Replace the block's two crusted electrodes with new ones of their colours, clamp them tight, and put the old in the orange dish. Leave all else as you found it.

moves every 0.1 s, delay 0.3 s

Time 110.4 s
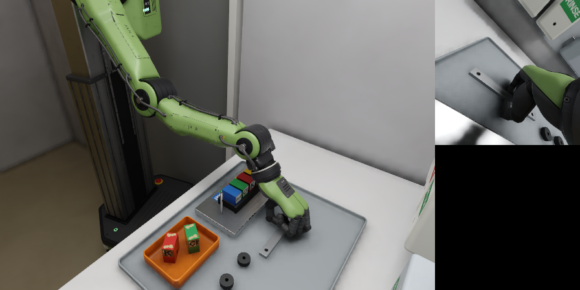C534 R541636359494599487578496438008t517529606i518560608m506543574r490541566e462581419

Rm500500497r500500497
Rm500500497
R499495501m500500497r500500497
R498484502499500500500
R494473506m500500497r500501497
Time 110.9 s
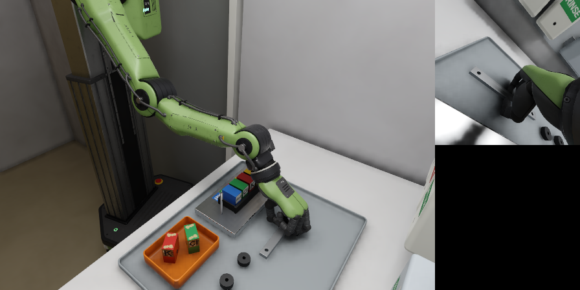C534 R540636359494599487578496438006t518532606i519561608m506544569r490541561e462581419

R487471513498500500500
R482471519m500500497r500501498
R479470521499501500500
R478467523499501499500
R477467524t500504498m500501499r500501499
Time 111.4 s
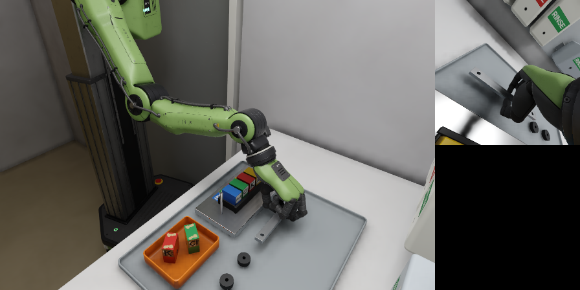C534 R536625364494599485578495438005t518532606i519561608m506544565r490542557e454587420

R476469525499500500500
R474474526
R476486524
R481501520501500501500
R488509513
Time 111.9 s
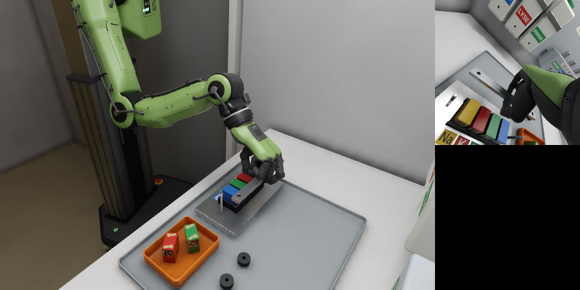C534 R525610375495598482578493437006t518532606i519561608m506545563r490543556e445592422

R494508507
R499503503501500500500
R500501501
hold
R500500500
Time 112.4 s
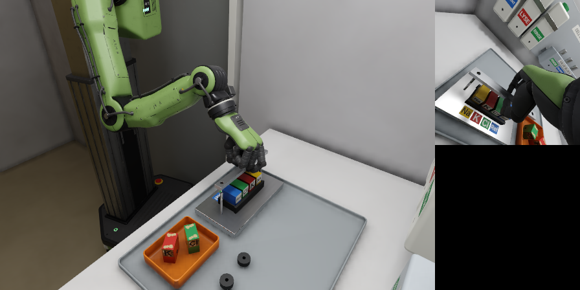C534 R517611382494598483578494437006t518532606i519561608m506545563r490543556e437596425

hold
R500501500
R500504500499500498500
R500508500
R499509500500500498500
R500509500
R500509500
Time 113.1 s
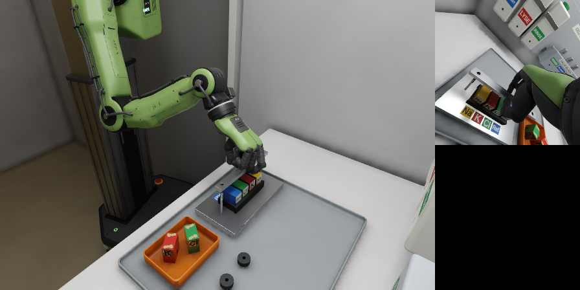C534 R517612382496598483578492437006t518532606i519561608m506545563r490543556e436596425

R500510500
R500513500501500500500
R500511501
R500506501
hold
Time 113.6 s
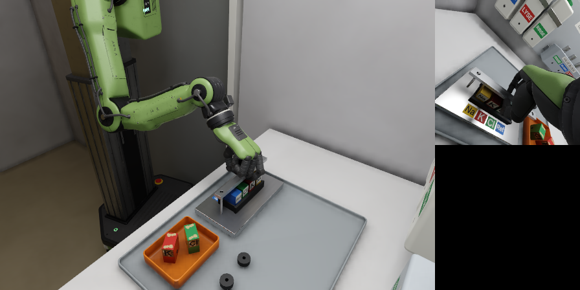C534 R517617382497599483578492437006t518532606i519561608m506545563r490543556e434597426

hold
Rt500503499i500495498
Rt500501499i500498499
Rt500499500i500501500
Rt500498500i500502500
Rt500496500i500503500
Rt500495500i500504499
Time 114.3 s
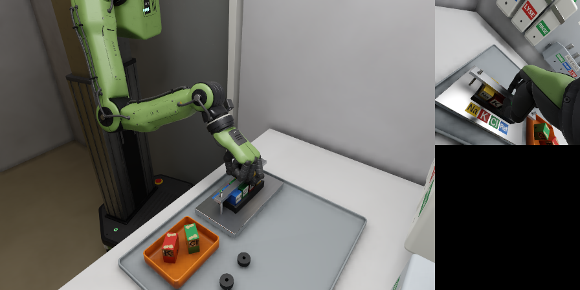C534 R517620382497599484577492437006t518532606i518561608m506545563r490543556e433598427

Rt499493500i499507499m500499505r500498504
Rm500498507r500497506
Rt499498500i499503500m500498508r500498508
Rm500500506
Rt500501500m500501504r500500504
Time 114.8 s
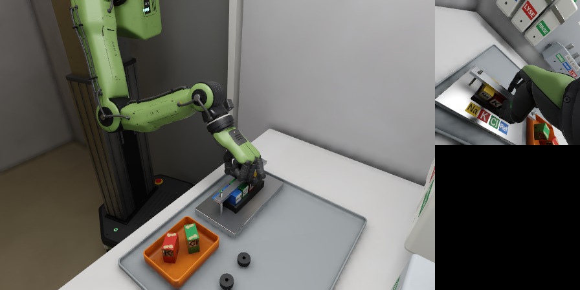C534 R517620382497599484577492437015t518526606i518566608m506544564r490542556e433598427

R500499500m500501503
R500498500
R501490501r500500501
R501482502
R501476502499500501500
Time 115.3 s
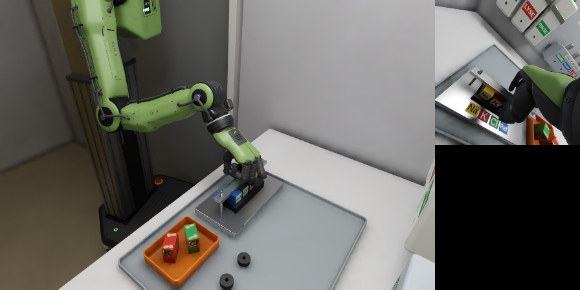C534 R517620382497599484577492437018t517524606i517569608m506543573r490540565e433598427

R500478501
R500485501
hold
hold
hold
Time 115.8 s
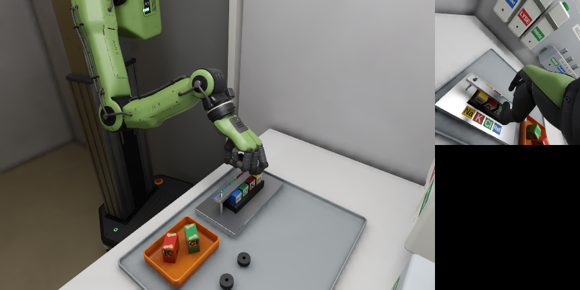C534 R517611383496598483577492437017t517524606i517569608m506543574r490540566e436596425

Rt500499501i499501502
Rt501494509i498508511
Rt501482517i498522517
Rt500471515i499529513
Rt501472508i501523505
Rt498481501i501514499
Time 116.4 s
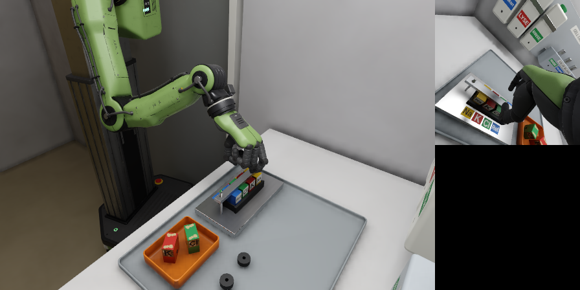C534 R517610383496598483577493437024t517521612i515575616m506543574r490540566e437596425

hold
hold
Rt499499500
R499496498499501498500t499510501i500492502
R498488494498503494500t499516501i499489501
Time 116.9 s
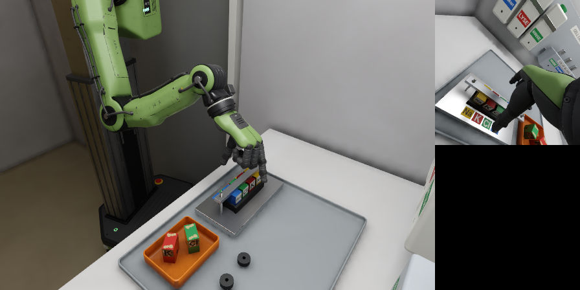C534 R517610383496598483577493437071t516489623i515606624m506543574r490540566e437596425

R495481485496507490500t500514501i500488501
R492477476495510486500i500488500
R489483467496513485500i500488500
R488494459498515485500t500502498i500488500
R488507454501516488500t500508499i500488500
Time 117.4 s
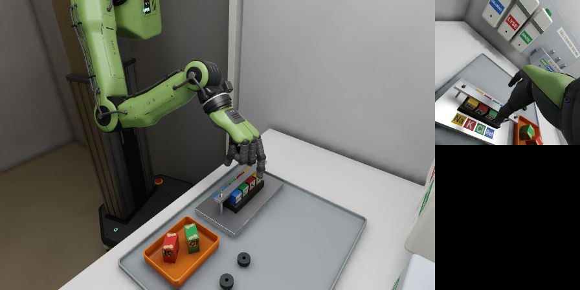C534 R516604379504598479572483433050t515504627i515593625m506543574r490540566e434596422

R489515453502515491500t500511500i500490500
R489521455504514493500t500511500i500495500
R489524457505515494500t500501500i500499500
R489524458507517494500t500503499i501494499m500500499r500500499
R489523459509519493500t500501500i500498500m499500500r500501500
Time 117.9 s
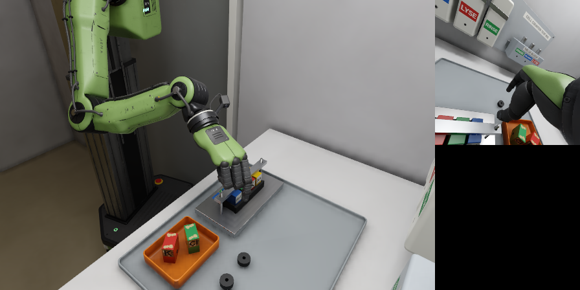C534 R511607355520595477545470416030t515514624i515574625m506543574r490540566e423589410

R489522462510521492500t500504500m499500500r500500501
R490520466511523492500t500504500m500500501r500500501
R492517471512524493500t500502500i500498500
R493514477512523493500t500506500i500493499m500500498r500500498
R495511484510519494500t500501500i500499500m500501500r500500499
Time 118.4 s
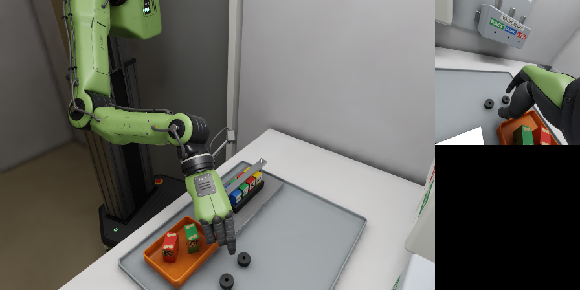C534 R507618337525596484514480403026t515517624i515572625m506543574r490540566e426586407

R495507489508515496500t500501500i500503500
R497503494505509498500m500500501r500500501
R498501498502504499500
R499500500
hold
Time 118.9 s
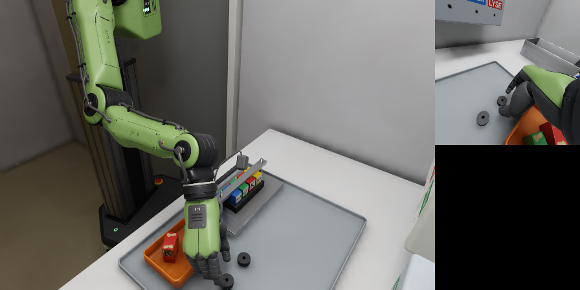C534 R505625328530595492479499402022t515521624i516572625m506544574r490540565e437581404

hold
hold
R501506499499500498500
R502512499499500495500
R503516499498501493500
R503514499498500493500
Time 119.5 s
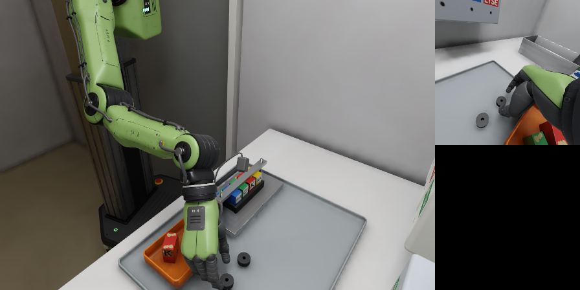C534 R505625327531595492477500403023t515521624i516573625m506543574r490540566e438580403

R502509499499500496500
hold
hold
hold
Rt500504500i500496500
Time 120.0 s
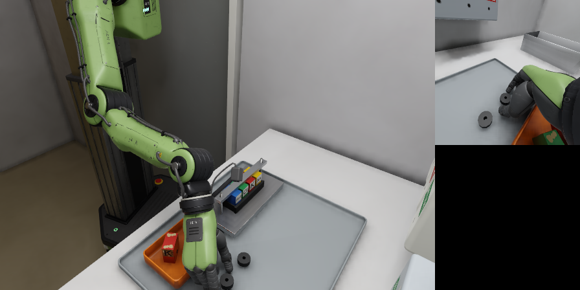C534 R506631327539592490477500403023t515521624i516573625m506543574r490540566e437582405

Rt500512500i500489500
Ri500489500
Rt500503500i500496500
Rt500504498i500495498m500500499r500500499
Rt501511496i502489496m500500497r500500497
Rt501516495i502485495
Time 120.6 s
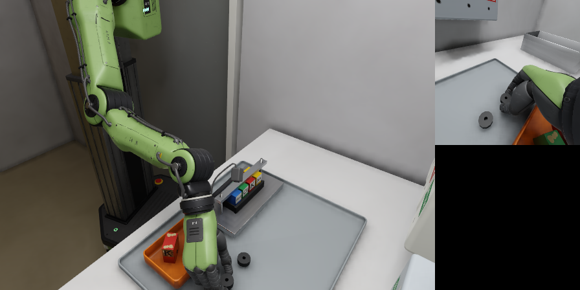C534 R506631327539591490477500403012t515528625i515566626m506543574r490540566e437582405

Rm500500497r500500497
R500498501t502515496i502485496m500500497r500500497
R500485504500500503500m500500497
R501471510500499506500m500500497r500500497
R501465523
